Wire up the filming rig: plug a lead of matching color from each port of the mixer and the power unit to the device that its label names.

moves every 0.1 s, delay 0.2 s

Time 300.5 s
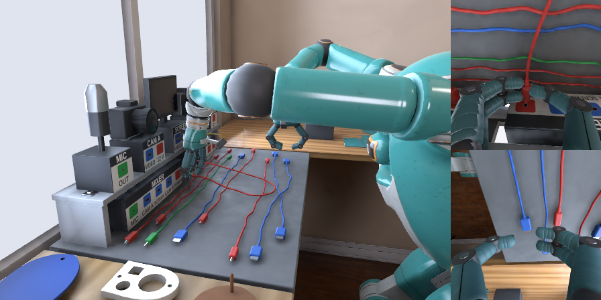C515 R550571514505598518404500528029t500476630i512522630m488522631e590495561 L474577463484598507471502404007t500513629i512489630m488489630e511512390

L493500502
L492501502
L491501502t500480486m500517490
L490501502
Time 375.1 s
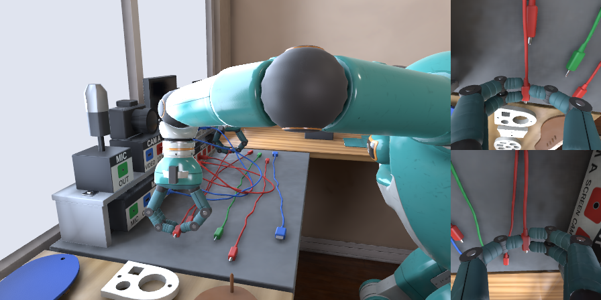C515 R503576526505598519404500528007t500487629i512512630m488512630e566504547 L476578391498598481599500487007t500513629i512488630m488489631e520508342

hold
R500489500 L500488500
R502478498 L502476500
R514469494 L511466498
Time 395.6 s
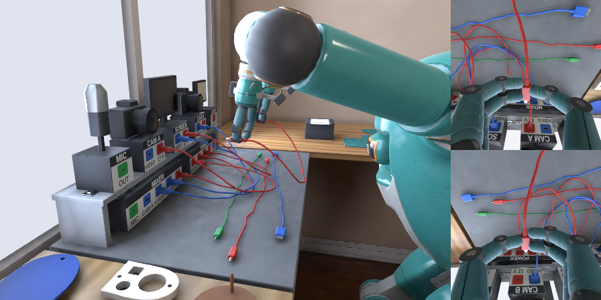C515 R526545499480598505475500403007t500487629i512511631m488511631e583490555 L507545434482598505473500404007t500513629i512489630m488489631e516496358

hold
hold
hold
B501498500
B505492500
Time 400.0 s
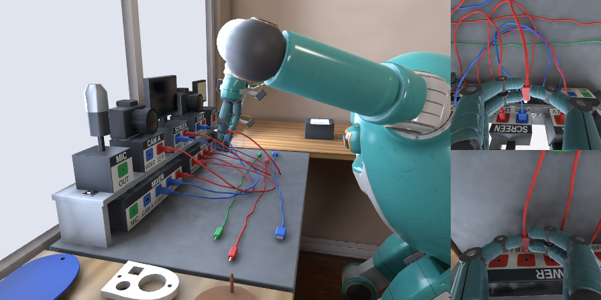C515 R497576529479598504475499403007t500487630i512511630m488511631e565506574 L499545457482598505472500404007t500513629i512489630m488489631e510496380

R491500502
R493500502
R494500502
R493500502
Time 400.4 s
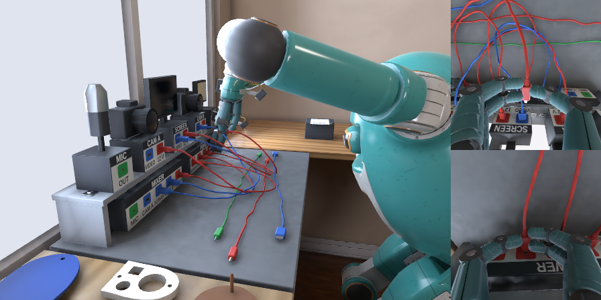C515 R492576530477597505474499404007t500487630i512511630m488511631e563507573 L499546457482598505472500404007t500513629i512489630m488489631e510496380

R492501503
R491501503
R490501503
R489501503
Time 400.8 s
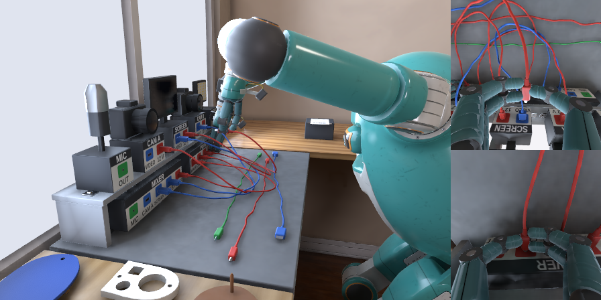C515 R491576531478597505474499404007t500487630i512511630m488511630e562508572 L500545457482598505472500404007t500513629i512489630m488489631e510496380

Rt500521484i500483489m500482489
hold
R496501502 Li500519486m500518488
R497501501
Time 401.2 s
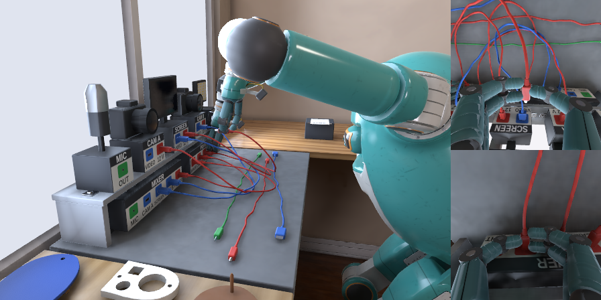C515 R489576531477597505474499404007t500487629i512511630m488511630e561508572 L500545457482598505472500404007t500513629i512489630m488489631e510496380

R498501501
hold
hold
R498500500t500512493i500491495m500490495
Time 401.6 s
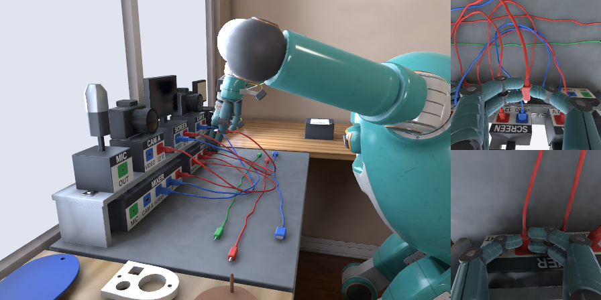C515 R489576531477597505474499403007t500487630i512511630m488511630e561508572 L500545457482598505472500404007t500513629i512489630m488489631e510496380

R499500500t500500499i500499500m500499500
Rt500498500i500501500m500501500
Rt500497500i500503500m500503500
Rt500497500i500504500m500504500
hold
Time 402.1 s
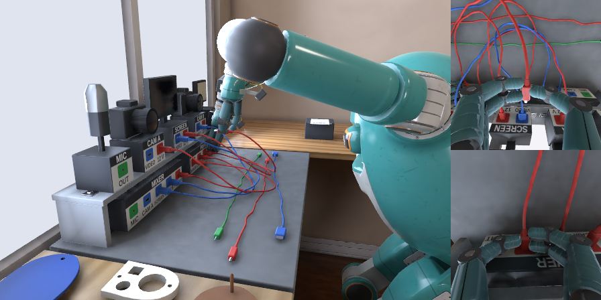C515 R489576531477597505474499403010t500485630i512511630m488512631e562508572 L499545457482598505472500404007t500513629i512489630m488489631e510496380

R501501500i500502500
R502499500
R503494499t500501500i500501500e502493501
R506488498
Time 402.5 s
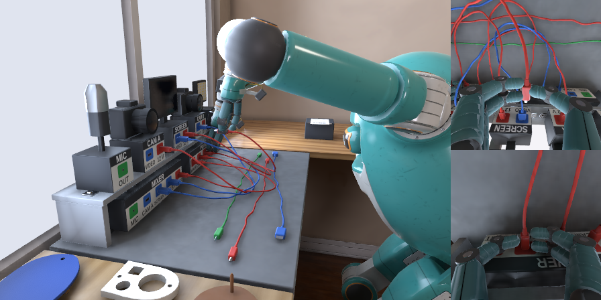C515 R489576531477597505474499404016t500482629i512515630m488515631e561508572 L499546457482598505472500404007t500513629i512489630m488489631e510496380

R511483497
R516481496 L501500502
R523480494 L503499511
R531479494 L505498523
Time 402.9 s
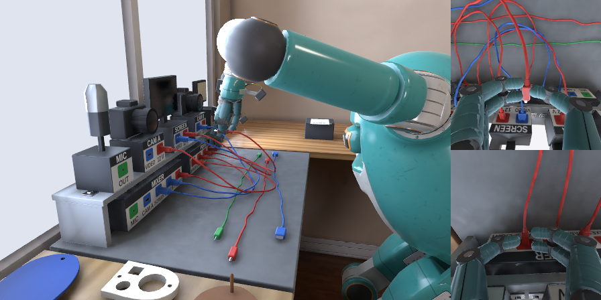C515 R493571530477597505474499404015t500483629i512515630m488515631e563505573 L499546457482598505472500404007t500513629i512489630m488489631e510496380

R536478499 L508497537
R537477507500500499500 L510497547501500499500
R537477516500501498500e532486516 L511497551
R537477521e537487517 L511497551e501495550
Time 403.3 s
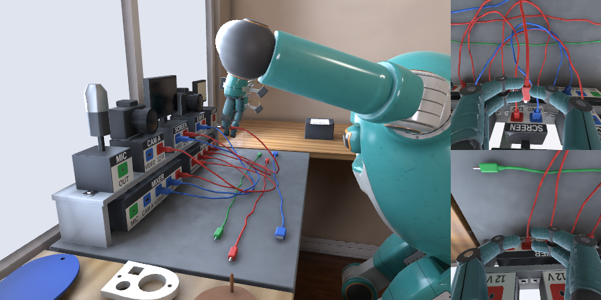C515 R506561529477597505474499404015t500483629i512516630m488515631e571500578 L502545469482598505472500404007t500513629i512489630m488489631e508496390

R537477524500501497500e540491517 L511496551e503495550
R535477524e539493515 L511495552501501500500e507496550
R531480521500500498500 L509499551501501499500e510498549
R527483518500500498500 L504501549
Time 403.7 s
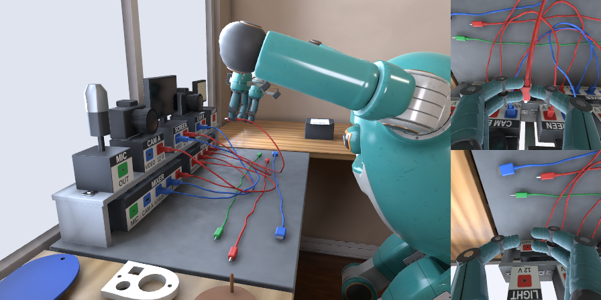C515 R523551537479598505472499404015t500483629i512516630m488515631e586495585 L507543491483598506471501404007t500513629i512489630m488489631e508494412

R520487513 L492507539
R512492508 L481513529501500500500
R505496504 L474518518
R501499501500500499500 L473518510
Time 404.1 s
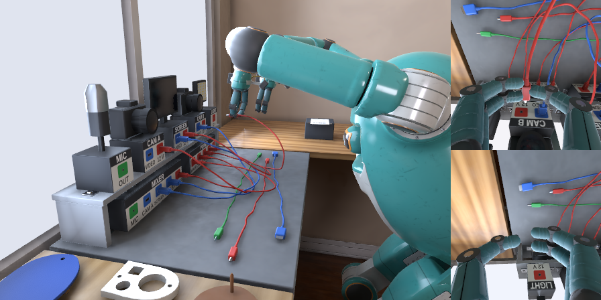C515 R533545544481598505472500404015t500483629i512516630m488515631e600493589 L506544510484599506471502404007t500513629i512489630m488489631e513495432

L478514505
L486509504
L493504502
hold
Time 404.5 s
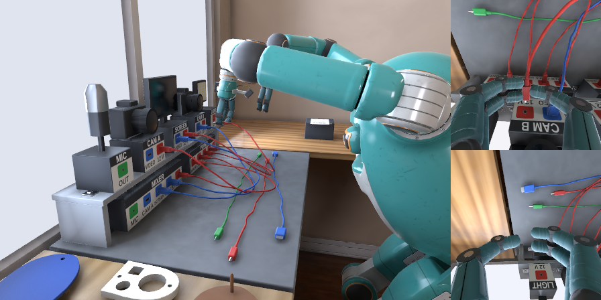C515 R534544545482598505472500404015t500483629i512516630m488515631e602493589 L496551515485599507471502404007t500513629i512489630m488489631e514501438

hold
hold
L500500500
Rt500497500i500503500m500503500 L497500501
L491501502500500501500
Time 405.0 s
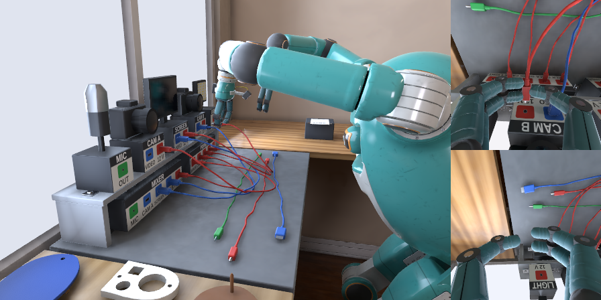C515 R534544545482598505472500404015t500483629i512516630m488515631e602493589 L495552515484598507471503404007t500513629i512489630m488489631e514502438

L487501503500500502500
L487501504
L489500503
L492500502
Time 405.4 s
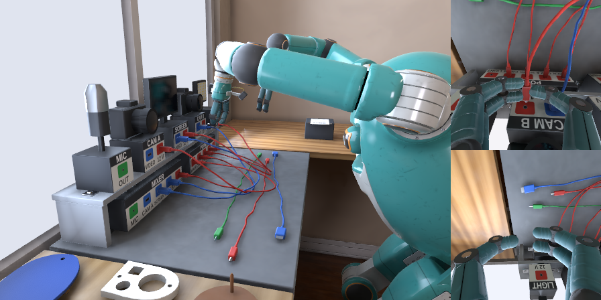C515 R534544545482598505472500404021t500480630i512518630m488518631e602493589 L491552517483598507471502404007t500513629i512489630m488489631e514502439

L494500502
L494500502
L493501501
L492501501
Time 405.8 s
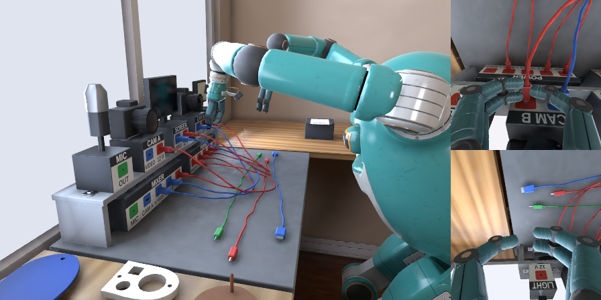C515 R534544545482598505472500404021t500480630i512518630m488518631e602493589 L488552518483598507471502404007t500513629i512489630m488489631e515503441

L491501502
L490502502
hold
Lt500480487
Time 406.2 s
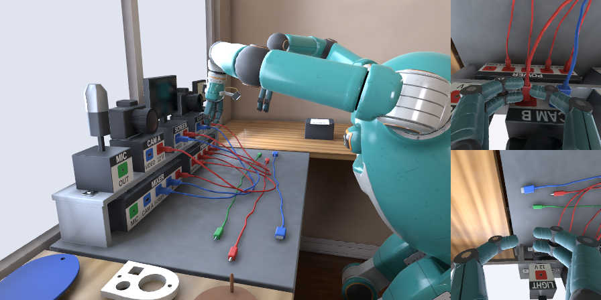C515 R534544545481598505472500404021t500480630i512518630m488518631e602493589 L486552518483598508470502404007t500513629i512489630m488489631e516503443

hold
L497501500
L498501500
hold
hold
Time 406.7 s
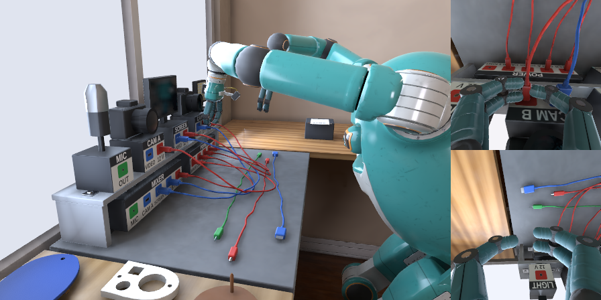C515 R534544545481598505472500404021t500480630i512518630m488518631e602493589 L486552518482598508471502404007t500513629i512489630m488489631e516504443

R499502499500504500500 L499500500t500485490i500514490m500514492
R499505498500509500500 L500500500t500494497i500505497m500505498
R498508497500513500500 Lt500501500i500499500m500499500
R498510496500516500500 L500500500t500502500i500498500m500498500
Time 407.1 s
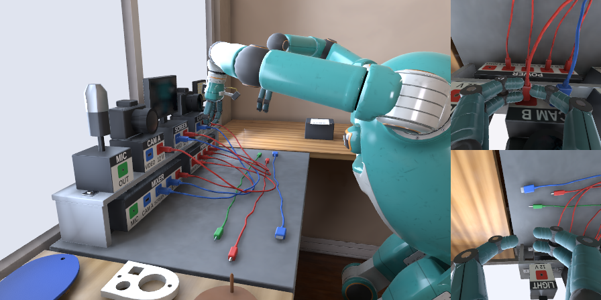C515 R534545545481598506470500405021t500480630i512518630m488518631e601493589 L486552518482598508471502404007t500514629i512489630m488489631e516503443

R498511496500518500500 Lt500504500i500496500m500497500
R498511496500519500500
R498511496500519500500 Li500498500
R498511495500518500500e487499495 L500499499t500503501
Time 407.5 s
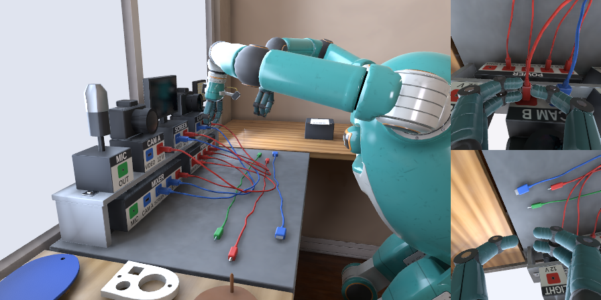C515 R533549543483598509449500414021t500480630i512518630m488518631e597494588 L487552518482598508471502404011t500515629i512487630m488487631e516503443

R498510495501518500500e488497495 L503494498
R498510495500518500500 L507487497t500503501e500490495
R498510496500519500500 L515482496t500501500m500498499e500484491
R498511496500519500500 L523479494t500499500
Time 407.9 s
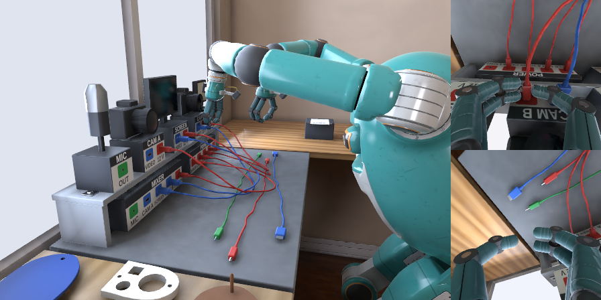C515 R532553541487598514428500431021t500480630i512518630m488518631e592493587 L487551518482598507471502404015t500518630i512485630m488486631e516503442

R499512496500518500500 L529482486500498500500i500499501
R499511495500518500500 L530485477500495500500
R498510495500518500500 L520491463500489499500t500499500
R498510495500518500500 L507497451500484499500
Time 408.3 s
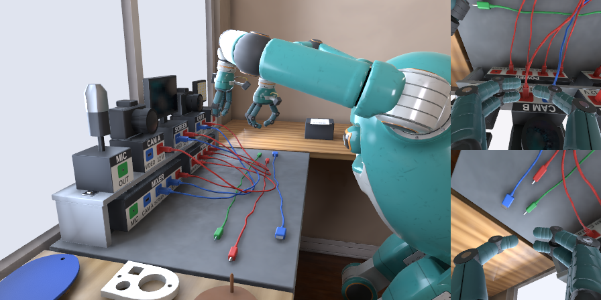C515 R532558540491598517411500454021t500480630i512518630m488518631e587494585 L496543514482598507472502404016t500518630i512485630m488484630e515496437

R498511496500518500500 L499500444499482499500e489493452
R498511496500519500500 L497500444499481499500
R498511496500519500500 L497500445499481499500
R498511496500518500500 L497501444499481499500
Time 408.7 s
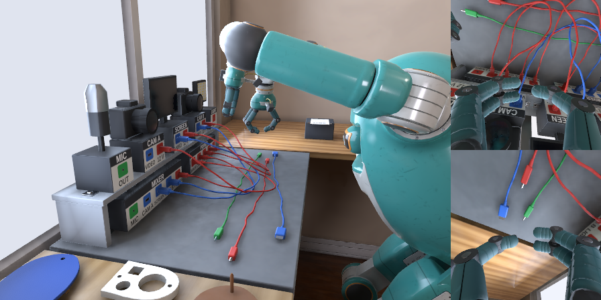C515 R531563538496598519402500479021t500480630i512518630m488518631e582495583 L501541495481598504492502400016t500517630i512484631m488484630e510493419

R498511495500518500500 L497501444500481499500e502496451
R498510495500518500500 L497500445500481499500
R498509496500516500500 L497500445499481500500
R499508497500514500500 L497500445499482500500
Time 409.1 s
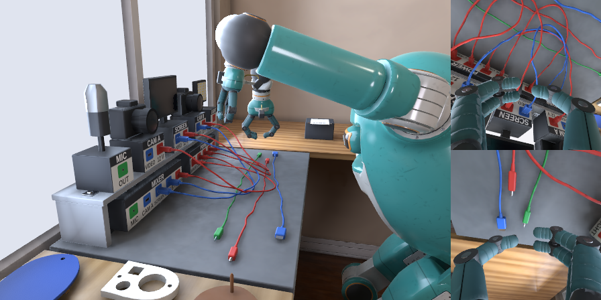C515 R530567536501598519400500507021t500480630i512518630m488518631e577497581 L499541471481598498521502402016t500517630i512484631m488484630e508492398

R499506498500510500500e495499496 L497500444499482499500
R499504499500507500500 L497501444499481499500
L497501444499481499500
R500501500500501500500 L497500445499481500500e523501457
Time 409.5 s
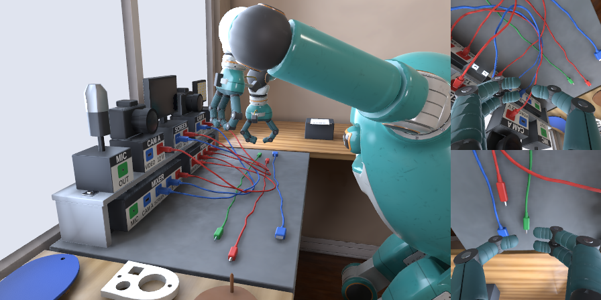C515 R530571534505598518404500528021t500480630i512518630m488518631e574498579 L498541446483598493547502412016t500517630i512484631m488484630e513492377

L497501445499481500500e526501459
L497503446499481500500e527504461
L497513450499481499500e525506467
L498524458499481500500e521509473
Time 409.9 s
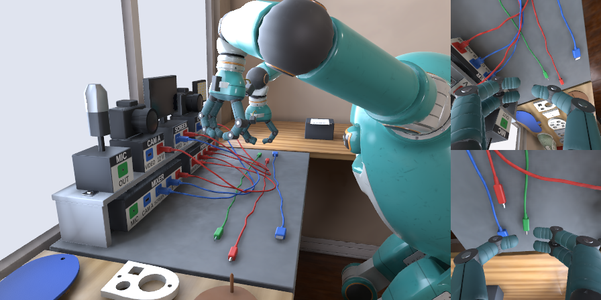C515 R529571534506598518405500531021t500480630i512518630m488518631e573498579 L497542422486598488570501428016t500517630i512484631m488484630e522493358

L498537470500481500500e514512481
L499546480500483500500e507512489
L499548486499485500500
L499543489499487500500
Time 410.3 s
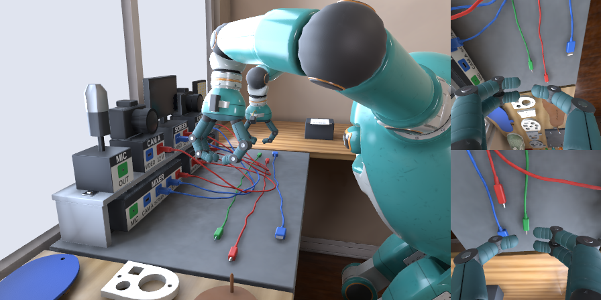C515 R529571534506598518405500531021t500480630i512518630m488518631e573498579 L496552404491598484587501451016t500517630i512484631m488484630e531497346

L500533493500490500500
L500521496500494500500
L500510498500497500500
hold
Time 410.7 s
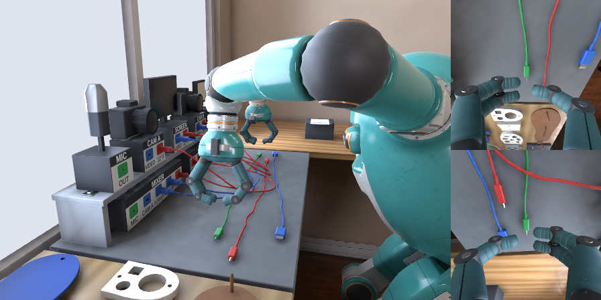C515 R529571534506598518405500531021t500480630i512518630m488518631e573498579 L496570399494598482595500469016t500517630i512484631m488484630e531501344

hold
hold
R500509500 L501509500t500503500i500497500m500498500
R500519500 L501519501
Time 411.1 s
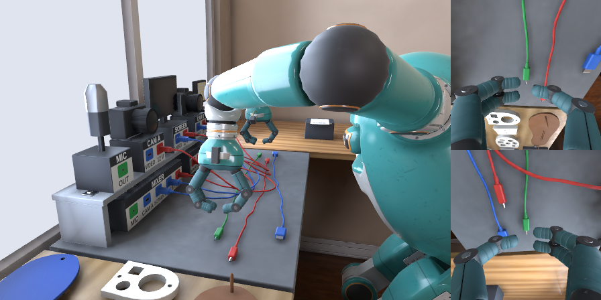C515 R529571534506598518405500531021t500480630i512518630m488518631e573498579 L496572399495598481596500472016t500517630i512484631m488484630e531502344

R500522500 L501522501
R499519500 L501519501m500499500
R500515500 L501515500
R500511500 L500512500
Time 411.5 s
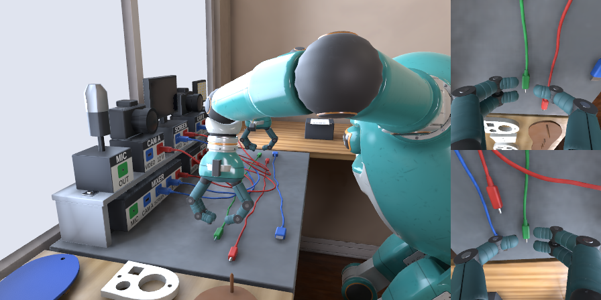C515 R529578534506598518405500531021t500480630i512518630m488518631e572501579 L496579399495598481596500472021t500520630i512482631m488482630e530504345

R501509500 L500509500
R500508500 L500507500
L500504500
R500501500
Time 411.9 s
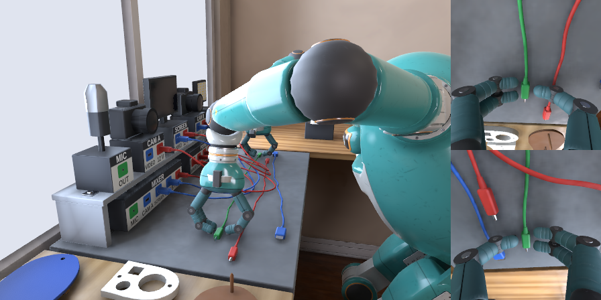C515 R529584534506598518405500531021t500480630i512518630m488518631e571504579 L496584399495598481596500472021t500520630i512482630m488482630e528506345

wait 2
Rt500507500i500496501m500494500 Lt500494500i500504501m500505500
hold
Ri500496501 Li500504501m500505500
Rt500503500i500495501m500494500 L501501499t500497500i500504501m500505500
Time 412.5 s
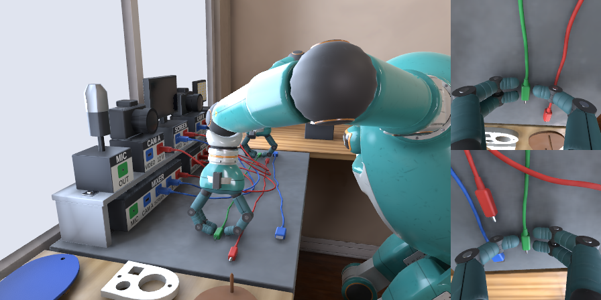C515 R529584534506598518405500531016t500484630i512517630m488516631e571505579 L496585399495598482596500472017t500517630i512484630m488484631e528506345

Rt500498499i500495500m500499499 Lt500497500i500504501m500505500
Rt500499499i500500499m500499499 Lt500502500i500504501m500500499
Rt500508495i500495497m500493496 Lt500494495i500505498m500506497
Rt500517489i500489493m500487492 Lt500485488i500511493m500512492
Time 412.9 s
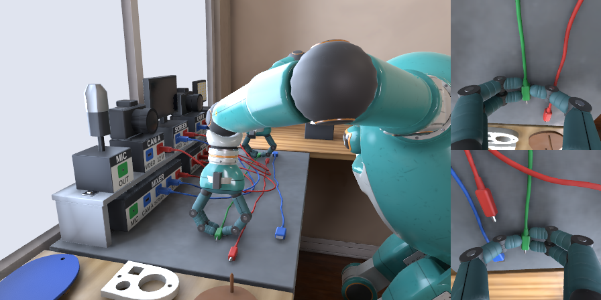C515 R529584534506598518405500531010t500485630i512512631m488512631e571504579 L496585399494598482596500472009t500514630i512487630m488488631e529506345

Rt500518488i500487492m500485491 Lt500479484i500515490m500517489
R500499500 L501499500m500516490
R500493500t500518488i500485492m500484491 L500493500t500479485i500517490m500517490
R500487500t500518487m500483490 L500487500
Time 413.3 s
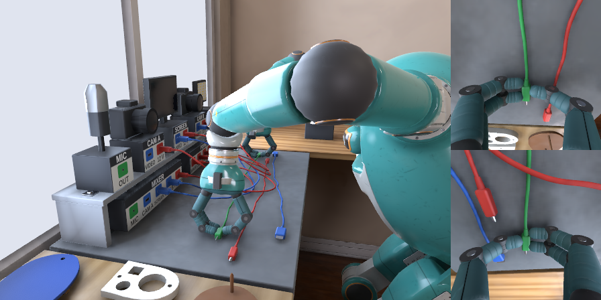C515 R529584534506598518405500531008t500487629i512512630m488512630e571505579 L496585399495598482596500472008t500513629i512488629m488489630e529506345

R500483500t500519487i500484491 L500483500
R500483500 L500483500
R500489500t500519486i500484490m500482489 L500488500
Rt500520485i500483489
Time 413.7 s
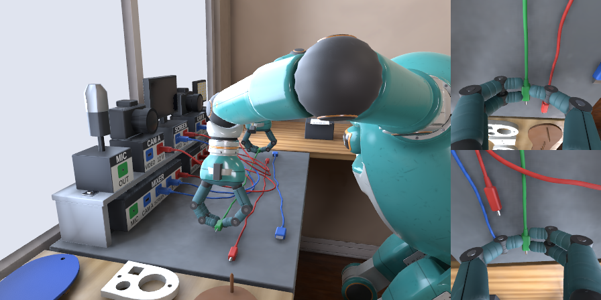C515 R529578534506598518405500531007t500487629i512512630m488512631e572503579 L496579399495598481596500472007t500513629i512488630m488489630e530505344

Rm500481488
hold
R500498500 L500498500
R500488500e502492499 L500488500
R502476499e505486499 L502475500
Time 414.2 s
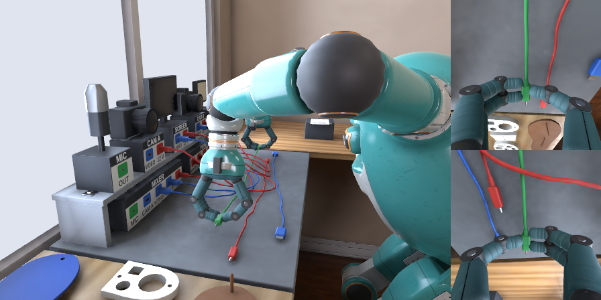C515 R529577534506598518405500531007t500488629i512512630m488512631e572501579 L496577399495598481596500472007t500513629i512488630m488489630e530504344

R513466495e511481501 L510464499
R526462491 L520460496
R538466488 L529464494
R543473486500498500500 L533473495500502500500
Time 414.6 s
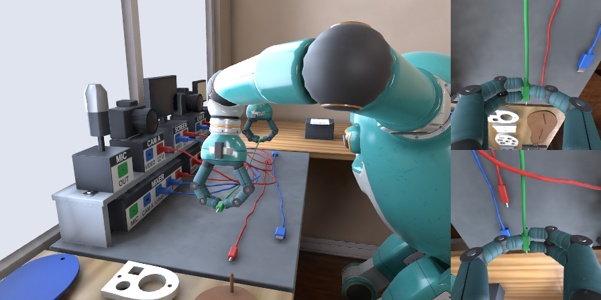C515 R532568533506598518405500531007t500488629i512512630m488512631e575496579 L498568399495598481596500472007t500513629i512488630m488489630e532501343

R534481487500492499500 L528481504500508500500
R520486490500486499500 L519486514500514499500
R505491493500482499500 L509491521500518499500
R496495495500481499500 L502495524501519499500e487494511
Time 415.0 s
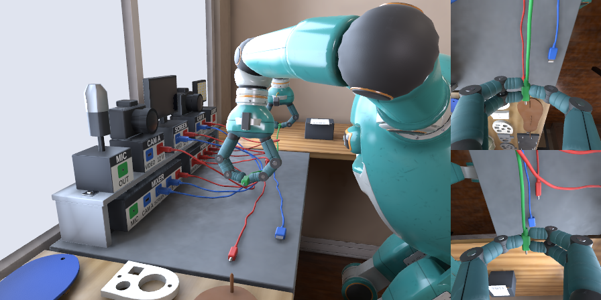C515 R547555527504598519403499525007t500488629i512512630m488512631e582490581 L511555398493598482594501467007t500513629i512488630m488489630e540498339

R492497496500481499500 L500497525501519500500
R491497496500481500500 L500496525501519500500
R492496496499481500500 L500497525500519500500i500518488m500518489
R492496497499481500500e500498499 L500496524501519500500
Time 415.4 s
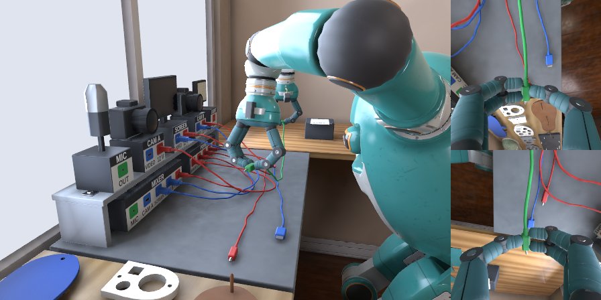C515 R547552525500598519400500498007t500488629i512512630m488512631e581489580 L513552407489598485582501442007t500513629i512488630m488489630e534496343

R492497497500481500500e500497499 L500496524501520500500
R492497496500480500500 L500496524501520500500
R492496496500480500500 L500497524500519500500
R492496497500481501500 L500496524501519500500
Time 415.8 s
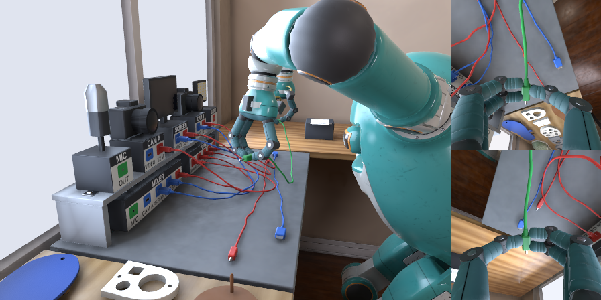C515 R544551524495598518405500470007t500488629i512512630m488512631e580489579 L513551418485598490562501421007t500513629i512488630m488489630e528495350

R492497497499481501500 L500497524501519500500
R492496497499481500500 L499497524501519500500
R492496497500481500500 L499496524500519500500e489496518
R492497497500481500500 L500496524500519500500e490496517
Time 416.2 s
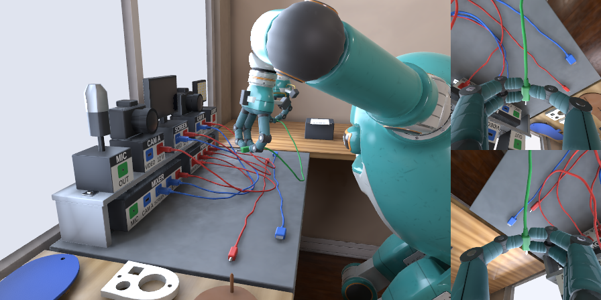C515 R540549522489598516417500444007t500488629i512512630m488512631e580489579 L513549428483598495537502407007t500513629i512488630m488489630e522494357

R492496497500481500500 L500496524501520500500e491498517
R492496497500481500500 L500497524501520500500
R492496496500481500500 L499496524501519501500
R492497497500481500500 L499497523501519501500
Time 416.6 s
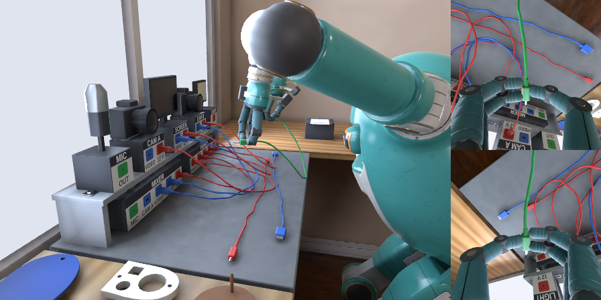C515 R537548521485598512437500423007t500488629i512512630m488512631e580490580 L513548439483598500508502400007t500513629i512488630m488489630e518493365

R493497497500483500500 L500497522501517500500
R494497498500485500500 L500497519500515500500
R495498498500489500500e501498500 L500498514500511500500
R497499499499493501500i500482488m500481489 L500499509500507500500
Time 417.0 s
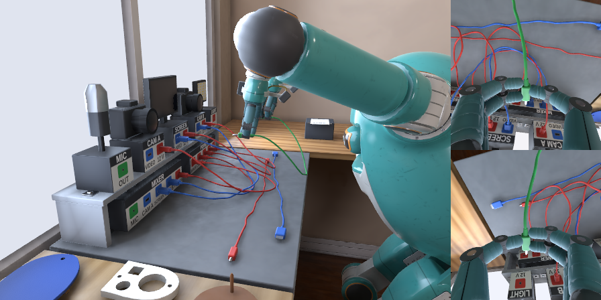C515 R533546519483598508460500408007t500488629i512512630m488512631e579491580 L513546449483598506480503402007t500513629i512488630m488489630e514494372

R499499499500496501500 L500499504500504500500
R500499500500499500500
hold
hold
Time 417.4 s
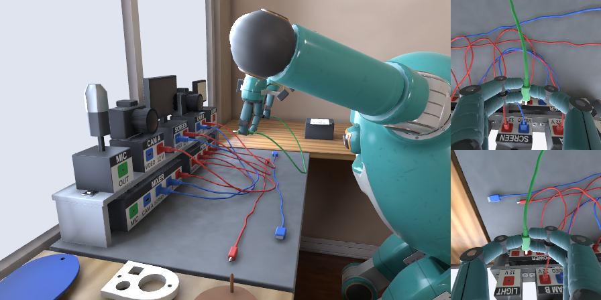C515 R532546519481598505472500404007t500487629i512512630m488512631e580491580 L513546454484598508468502405007t500513629i512488630m488489630e512494375

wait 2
B500503500
B501507500
B502512500
B502517500
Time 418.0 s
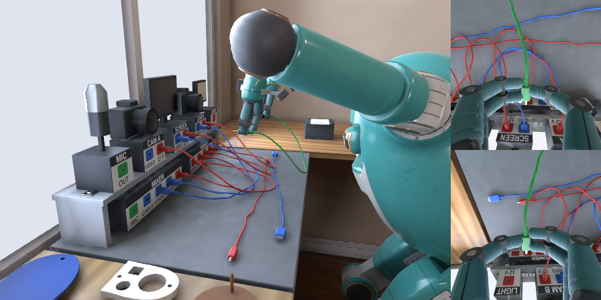C515 R532545518481598505472500404007t500487629i512512630m488512631e580491580 L513545453484598508468502405007t500513629i512488630m488489630e512494375

B502521499
R500500499 Lt500480486i500518487 B503525499
B504529500
B504532500
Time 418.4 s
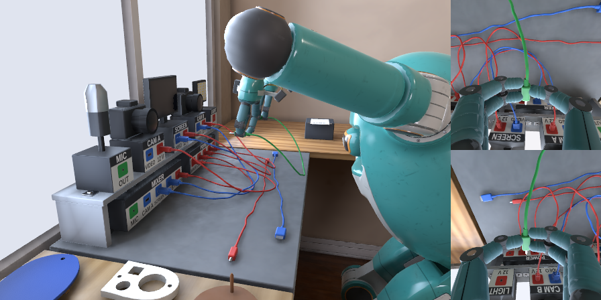C515 R529545512481598505472500404007t500487629i512512630m488512631e577491574 L510546447484598508468502405007t500513629i512488630m488489630e510494369

B504534499
B505536499
B505537499
B505537500
